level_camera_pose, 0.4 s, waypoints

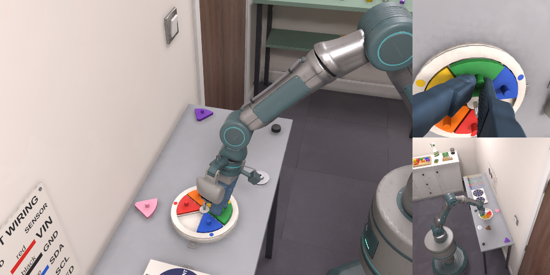R -9 869 715, -23 96 -17, -49 -26 -83, 10. Camera 910, -3 65 76, 100 4 0
R498717429477596483451474417010

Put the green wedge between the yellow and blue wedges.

R498718428469594486454472416000
